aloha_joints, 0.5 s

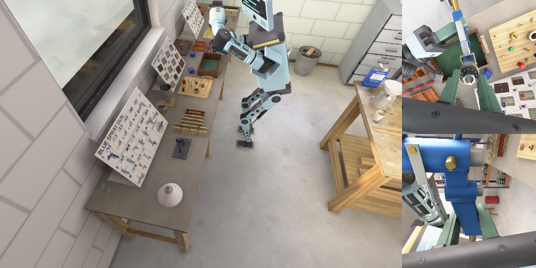R joints 44 40 -27 127 113 -54 -155, 360 -53 1046, -7 99 -7, 25 -5 -97, 28. L joints 136 -1 -81 75 110 -103 -138, 438 -71 1179, 1 0 -100, 62 78 0, 29. Torso joints 439. Base. Camera 255 1608 2079, 10 -60 -79, -98 -18 1
[2.368, -0.017, -1.413, 1.312, 1.918, -1.803, -2.413, 0.27, 0.763, 0.701, -0.477, 2.219, 1.972, -0.941, -2.713, 0.26, 0.439, 0.000, 0.000, 0.000]

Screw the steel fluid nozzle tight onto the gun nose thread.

[2.436, -0.004, -1.514, 1.318, 2.007, -1.722, -1.403, 0.27, 0.759, 0.700, -0.478, 2.217, 1.971, -0.941, -2.721, 0.00, 0.440, 0.000, 0.000, 0.000]
